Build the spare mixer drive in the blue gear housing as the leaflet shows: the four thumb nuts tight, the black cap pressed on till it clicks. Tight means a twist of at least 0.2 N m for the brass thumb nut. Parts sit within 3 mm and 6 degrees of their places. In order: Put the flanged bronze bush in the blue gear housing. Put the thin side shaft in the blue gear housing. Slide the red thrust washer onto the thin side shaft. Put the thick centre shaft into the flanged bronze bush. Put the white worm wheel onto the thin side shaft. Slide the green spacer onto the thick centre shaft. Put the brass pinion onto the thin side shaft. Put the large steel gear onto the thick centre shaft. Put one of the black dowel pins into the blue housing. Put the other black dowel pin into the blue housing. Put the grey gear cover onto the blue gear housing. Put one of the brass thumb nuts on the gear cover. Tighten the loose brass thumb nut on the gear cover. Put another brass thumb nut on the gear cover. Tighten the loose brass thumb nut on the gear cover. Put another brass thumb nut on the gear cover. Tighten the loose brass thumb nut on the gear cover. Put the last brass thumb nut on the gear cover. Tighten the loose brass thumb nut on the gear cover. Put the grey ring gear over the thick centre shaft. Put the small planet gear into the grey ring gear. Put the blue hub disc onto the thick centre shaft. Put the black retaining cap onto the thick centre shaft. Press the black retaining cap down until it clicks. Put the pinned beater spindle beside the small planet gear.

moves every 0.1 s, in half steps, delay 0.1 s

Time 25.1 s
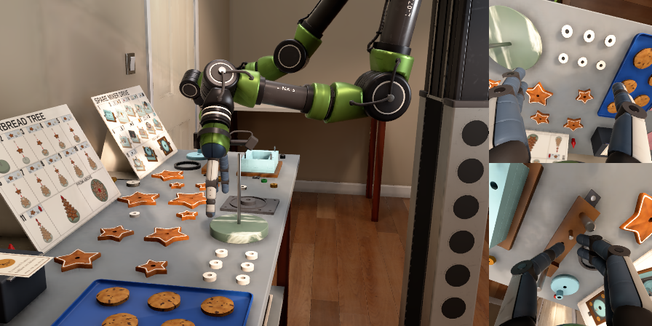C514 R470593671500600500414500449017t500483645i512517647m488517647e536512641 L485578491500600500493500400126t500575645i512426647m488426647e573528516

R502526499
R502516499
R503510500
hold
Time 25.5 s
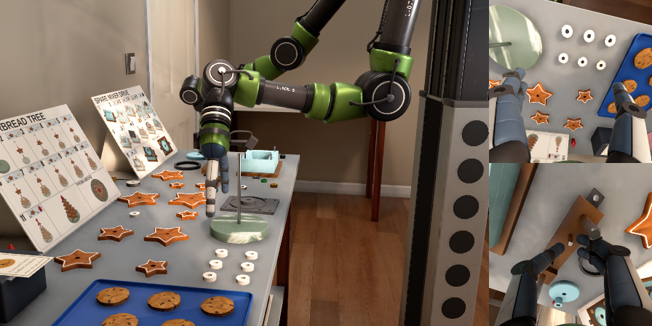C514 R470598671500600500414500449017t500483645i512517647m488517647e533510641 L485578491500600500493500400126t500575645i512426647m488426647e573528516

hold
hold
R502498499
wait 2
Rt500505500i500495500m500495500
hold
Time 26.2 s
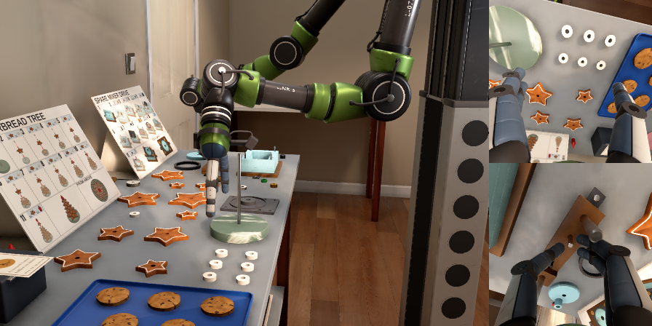C514 R470598671500600500414500449017t500483645i512517647m488517647e533510642 L485578491500600500493500400126t500575645i512426647m488426647e573528516

Rt500505500i500494500m500494500
Rt500505500i500494500m500494500
Rt500505500i500494500m500494500
Rt500505500i500494500m500494500
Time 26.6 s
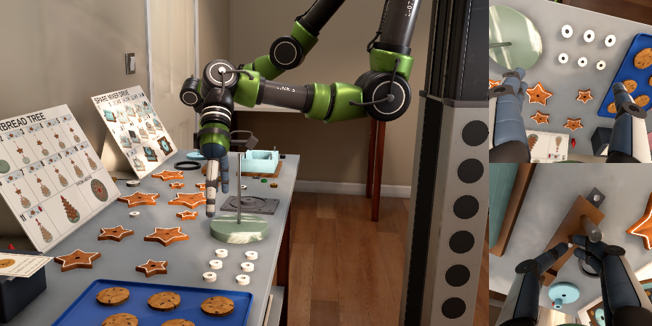C514 R470598671500600500414500449005t500488645i512511647m488511647e533510642 L485578491500600500493500400126t500575645i512426647m488426647e573528516

Rt500501499i500498499m500499499
Rt500503498i500496497m500498498
Rt500505497i500495497m500498498
hold
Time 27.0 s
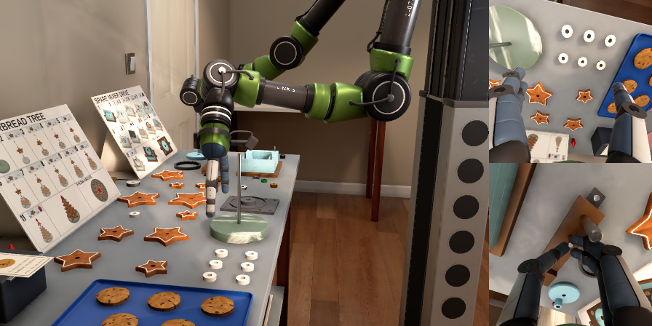C514 R470598671500600500414500449000t500490645i512509647m488507646e533510642 L485578491500600500493500400126t500575645i512426647m488426647e573528516

Ri500495498
R503494500m500499500
R503490500t500503499
R503486500
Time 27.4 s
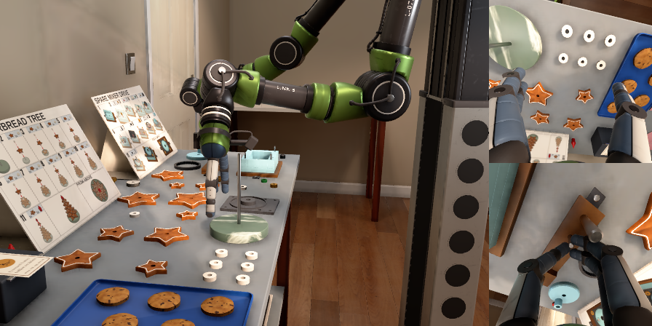C514 R470598671500600500414500449000t500492644i512509647m488505645e533510642 L485578491500600500493500400126t500575645i512426647m488426647e573528516

R503480500
R504474499
R504468499
R503466497
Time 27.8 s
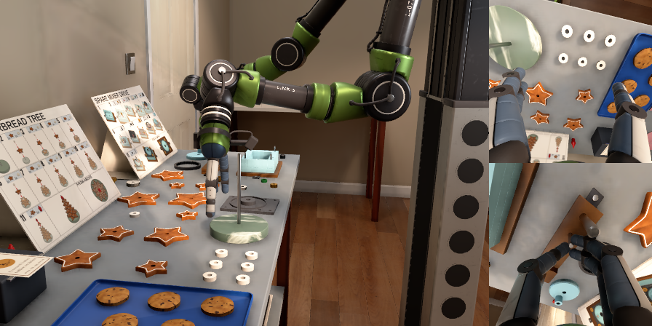C514 R470596671500600500414500449000t500491645i512509647m488504645e534511641 L485578491500600500493500400126t500575645i512426647m488426647e573528516

R502468499
R502474499
hold
R503490500
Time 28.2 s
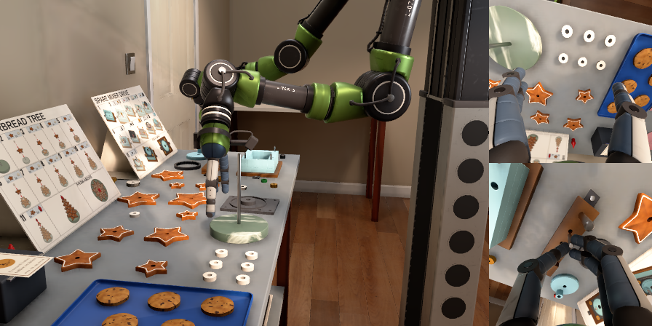C514 R470591671500600500414500449000t500491645i512509647m488504645e536512641 L485578491500600500493500400126t500575645i512426647m488426647e573528516

hold
hold
hold
R504488499500496500500
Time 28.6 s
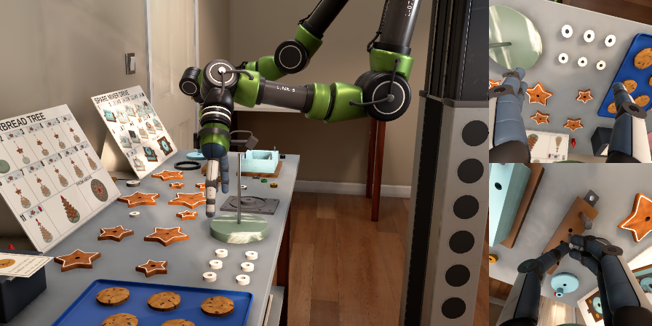C514 R470590671500600500414500449000t500491645i512509647m488504645e537512641 L485578491500600500493500400126t500575645i512426647m488426647e573528516

R509476498500492500500
R522462494501482504500
R537454491501472507500
R565452486500462506500
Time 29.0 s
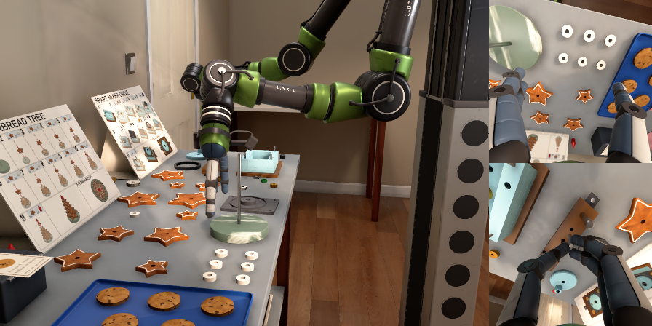C514 R472586671499600500417499444000t500491645i512509647m488504645e539514640 L485578491500600500493500400126t500575645i512426647m488426647e573528516

R586454483497452503500
R606464479496442498500
R615476477495436497500
R619492475495432497500
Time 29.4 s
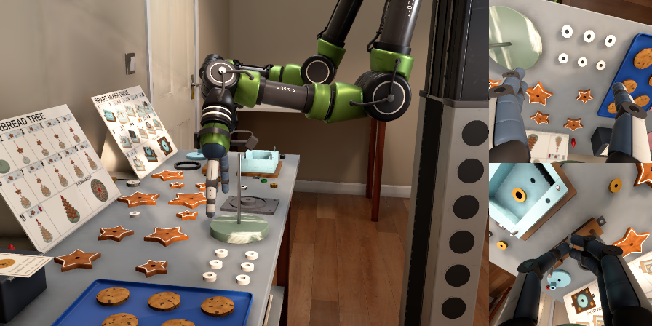C514 R485580668497600498436497424000t500491645i512509647m488504645e557523635 L485578491500600500493500400126t500575645i512426647m488426647e573528516

R618508477496430498500
R609526479496436498500
R595542481497444500500
R568552486497458500500
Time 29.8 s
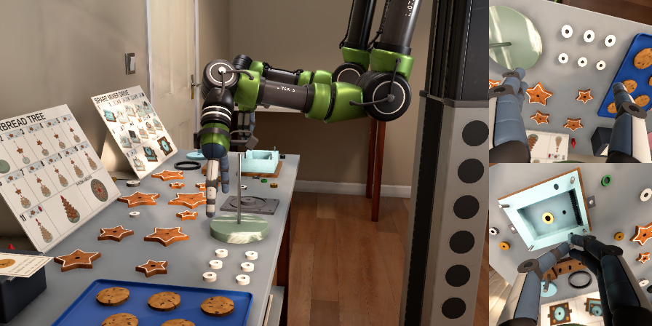C514 R503581664500600494468495405000t500491645i512509647m488504645e579528630 L485578491500600500493500400126t500575645i512426647m488426647e572528516

R543556492497470500500
R520548496
R509536498
R504522499
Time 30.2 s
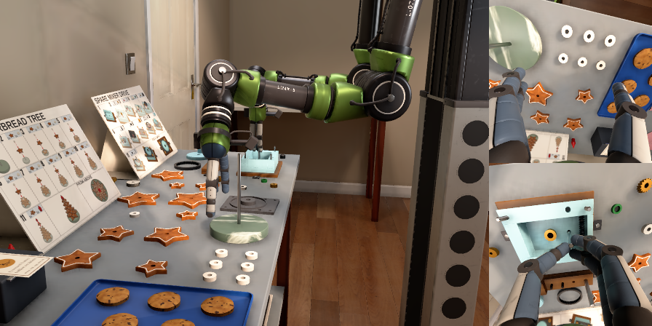C514 R510590663501600493484493402000t500491645i512509647m488504645e590529627 L485578491500600500493500400126t500575645i512426647m488426647e572528516

R504514499
hold
hold
hold
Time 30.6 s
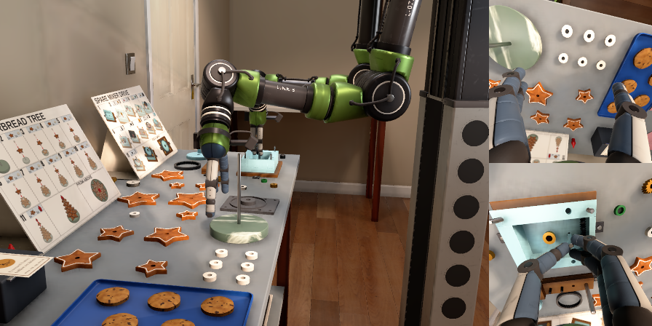C514 R510592663501600493484493401000t500491645i512509647m488504645e590529627 L485578491500600500493500400126t500575645i512426647m488426647e572528516

hold
hold
hold
R500498500
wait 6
R501502502500500503500i500494498
R501506502
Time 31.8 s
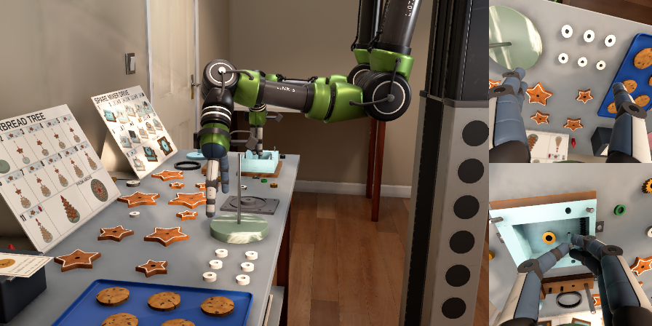C514 R510592663501600493484493401000t500491645i512509647m488504645e590529627 L485578491500600500493500400126t500575645i512426647m488426647e572528516

R503508500
R502508499
R502506499
R502506499
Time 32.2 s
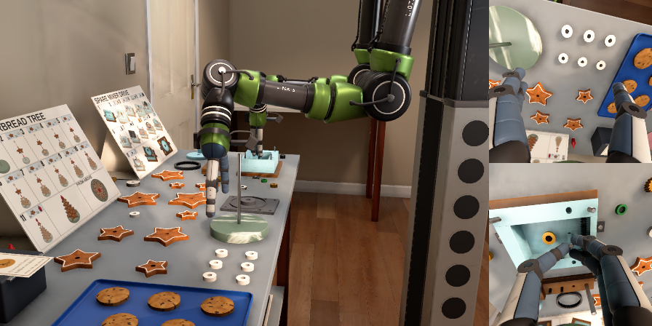C514 R510593663500600493484493401000t500491645i512509647m488504645e590529627 L485578491500600500493500400126t500575645i512426647m488426647e572528516

hold
R503502500
hold
hold
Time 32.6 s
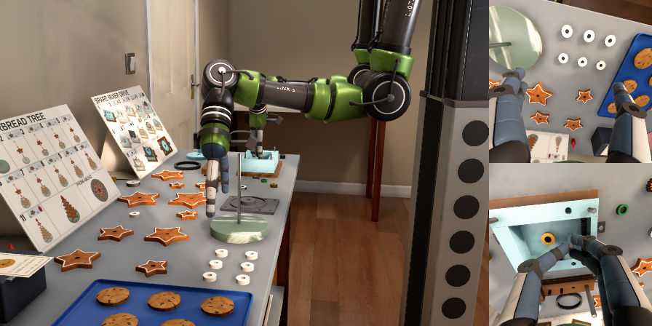C514 R510594663500600493484493401000t500491645i512509647m488504645e590529627 L485578491500600500493500400126t500575645i512426647m488426647e572528516

hold
R502502499
R502506499
R502510499
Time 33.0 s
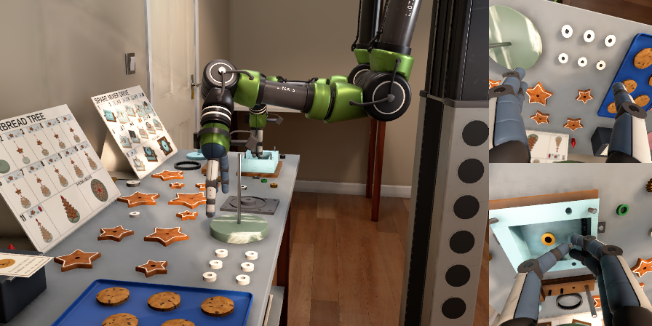C514 R510595663500600493484493401000t500491645i512509647m488504645e590529627 L485578491500600500493500400126t500575645i512426647m488426647e572528516

R501512502
R501512502
hold
R503506500
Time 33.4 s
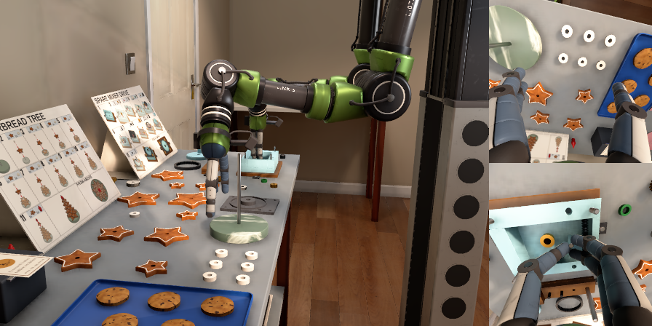C514 R510596663500600493484493401000t500491645i512509647m488504645e590529627 L485578491500600500493500400126t500575645i512426647m488426647e572528516

R502502499
hold
hold
hold
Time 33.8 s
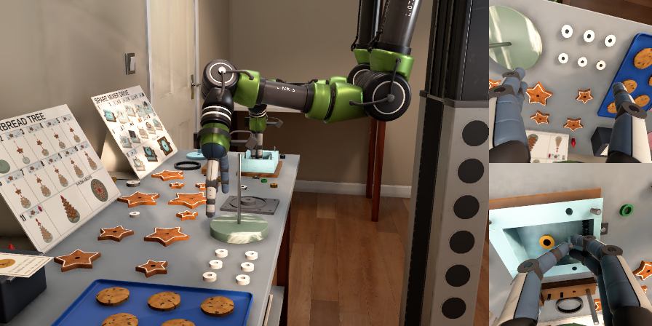C514 R510597663500600493484493401000t500491645i512509647m488504645e590529627 L485578491500600500493500400126t500575645i512426647m488426647e572528516

Rt500502500i500495498
Rt500501500i500498499
Rt500499500i500501500m500501500
Rt500498499i500502500m500503500
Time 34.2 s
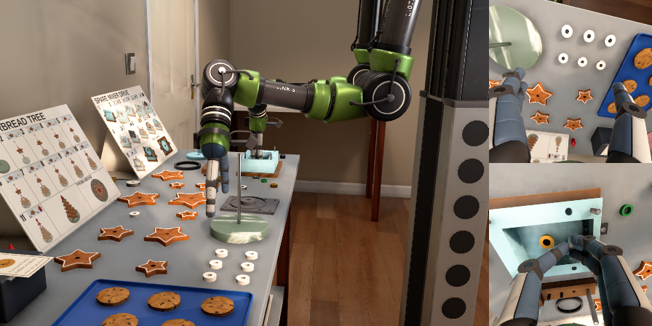C514 R510597663500600493484493401000t500491645i512509647m488504645e590529627 L485578491500600500493500400126t500575645i512426647m488426647e572528516

Rt500497500i500503500m500504500
Rt500496500i500504500m500504500
Rt500498500m500505501
Rt500498500m500505501
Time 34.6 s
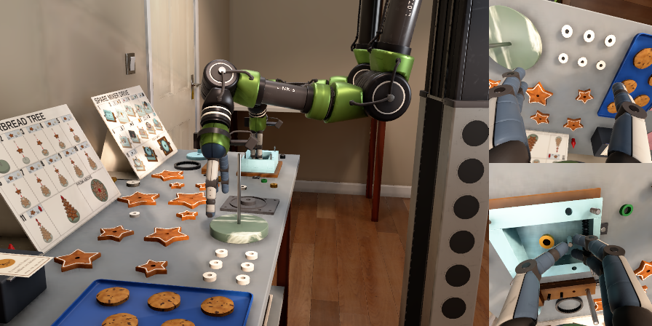C514 R510597663500600493484493401005t500488645i512512647m488508645e590529627 L485578491500600500493500400126t500575645i512426647m488426647e572528516

R503498500m500504501
R503496500t500498501m500503501
R503490500
R503482500
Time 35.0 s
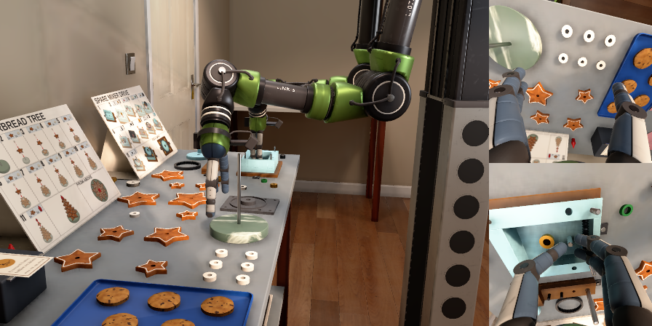C514 R510597663500600493484493401010t500486645i512514647m488512646e590529627 L485578491500600500493500400126t500575645i512426647m488426647e572528516

R503476500
R503472500m500501500
R500472500
R502478499
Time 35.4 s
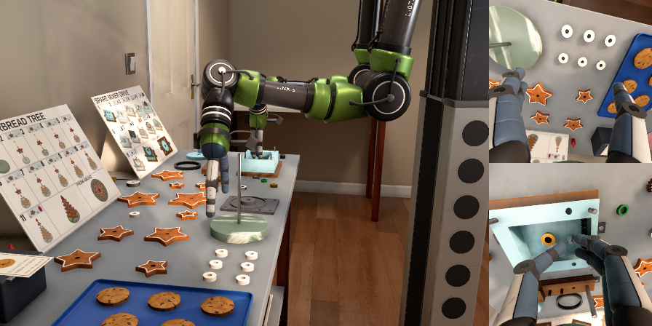C514 R510594663500600493484493401012t500485646i512514647m488513646e591529626 L485578491500600500493500400126t500575645i512426647m488426647e572528516

R502484499
hold
hold
hold
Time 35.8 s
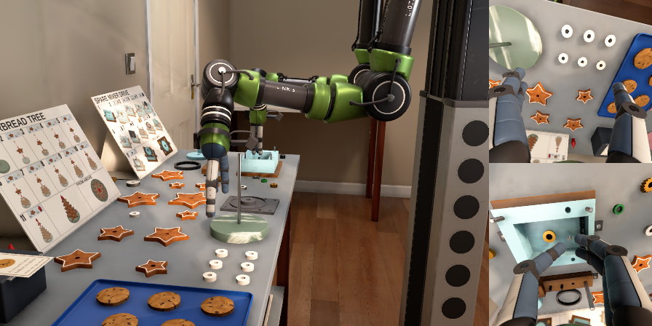C514 R510591663500600493484493401012t500485646i512514647m488514646e591529626 L485578491500600500493500400126t500575645i512426647m488426647e572528516

hold
R501488502
R501476502
R501456502
R502440499
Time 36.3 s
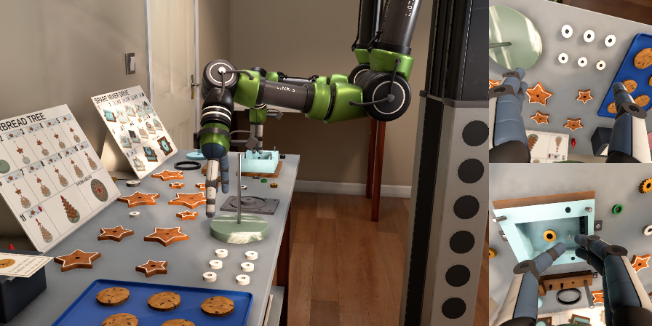C514 R510590663500600493484493401012t500485646i512514647m488514646e591529626 L485578491500600500493500400126t500575645i512426647m488426647e572528516

R502428499
R502426499
R503438500
R503454500
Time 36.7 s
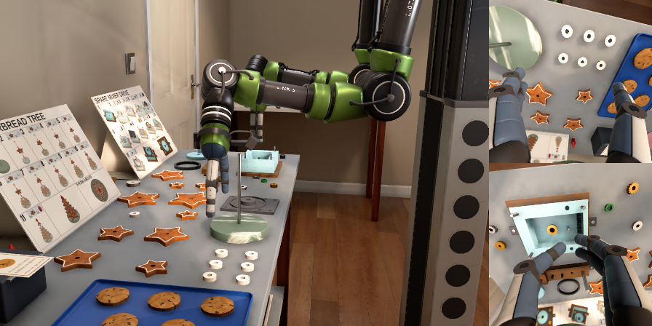C514 R510581663500600493484493401012t500485646i512514647m488514646e591529626 L485578491500600500493500400126t500575645i512426647m488426647e572528516

R503474500500500500500
hold
hold
hold
